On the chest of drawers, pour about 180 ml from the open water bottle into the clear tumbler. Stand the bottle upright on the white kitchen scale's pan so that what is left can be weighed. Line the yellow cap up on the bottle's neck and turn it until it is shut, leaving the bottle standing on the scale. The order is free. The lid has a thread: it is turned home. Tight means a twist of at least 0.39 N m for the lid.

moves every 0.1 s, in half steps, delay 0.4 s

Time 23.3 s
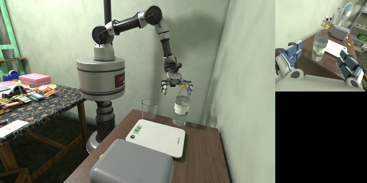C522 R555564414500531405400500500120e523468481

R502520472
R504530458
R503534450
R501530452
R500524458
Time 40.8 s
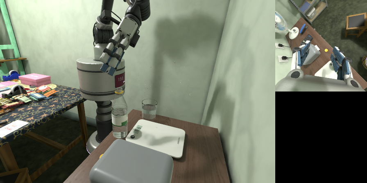C522 R478523354466581452492549587080e468429447

R493590454532548462500
R496590462528542472500
R499604476521530481500
R497614488511516489500
R498606496
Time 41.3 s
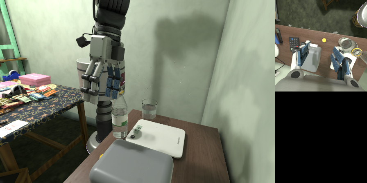C522 R477542340490598485548518586080e463448427

R500588500500502500500
R502560502
R502536500
R500516500500500500500
hold
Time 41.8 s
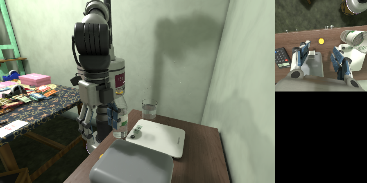C522 R476568335500600500564500576080e459479413

hold
hold
R500508500500500500470
R500518500
R500534502
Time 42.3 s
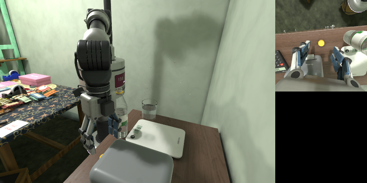C522 R476575335500600500565500576080e460485412

R502544500
R502548500
R500544500
R500538500
R500534500
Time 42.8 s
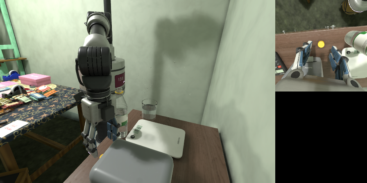C522 R476580336500600500565500576064e460488411

R500528500
R500522500
hold
R500504500
hold
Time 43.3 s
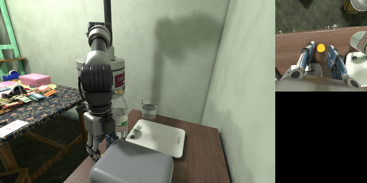C522 R476591336500600500565500576050e460499411

hold
R500500500500500500460
R500500500500500500460
R500500500500500500460
R500500500500500500460
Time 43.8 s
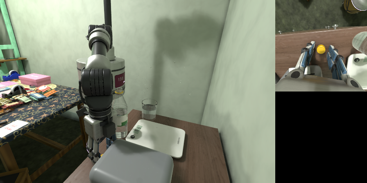C522 R476592336500600500565500576050e460500411

R500500500500500500466
hold
hold
hold
hold
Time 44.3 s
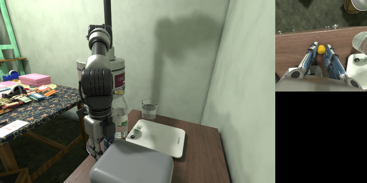C522 R476592336500600500565500576029e460500411

hold
R500490500500496500500
R500476500500488500500
R502450504500476500500
R502430508500462500500
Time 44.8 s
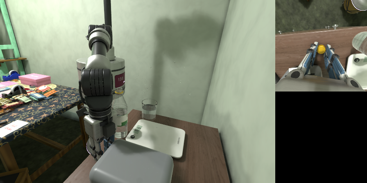C522 R476592336500600500565500576029e460500411

R505410520500438500500
R508400532500416500500
R510392537500404500500
R510392541502400500500
R510396541502400500500
